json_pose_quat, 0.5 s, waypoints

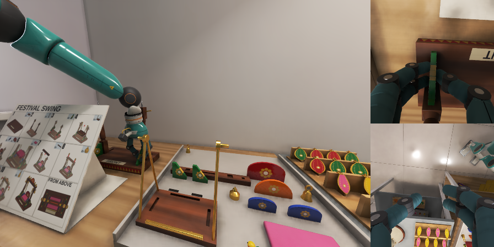R 363 -407 327, 1 1 -100, -65 76 0, 29, tips 0 -24 145, 12 23 146, -12 23 147. L 367 525 55, 12 7 -99, -51 86 0, 2, tips 0 10 145, 12 -9 146, -12 -9 146. Base. Head 46 11. Camera 173 67 284, 68 70 -20, 72 -70 0
{"right": {"position": [0.363, -0.407, 0.327], "rotation": [0.008, -0.345, 0.939, 0.004], "gripper": 0.029, "thumb": [0.000, -0.024, 0.145], "index": [0.012, 0.023, 0.146], "middle": [-0.012, 0.023, 0.147]}, "left": {"position": [0.367, 0.525, 0.055], "rotation": [0.065, -0.263, 0.962, 0.019], "gripper": 0.002, "thumb": [0.000, 0.010, 0.145], "index": [0.012, -0.009, 0.146], "middle": [-0.012, -0.009, 0.146]}, "base": [0.000, 0.000, 0.000], "head": [0.799, 0.200]}

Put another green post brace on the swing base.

{"right": {"gripper": 0.030, "thumb": [0.000, -0.024, 0.146]}, "left": {"position": [0.366, 0.525, 0.054], "rotation": [0.066, -0.262, 0.963, 0.020], "gripper": 0.007, "thumb": [0.000, 0.014, 0.145], "index": [0.012, -0.012, 0.146], "middle": [-0.012, -0.012, 0.146]}, "head": [0.796, 0.200]}
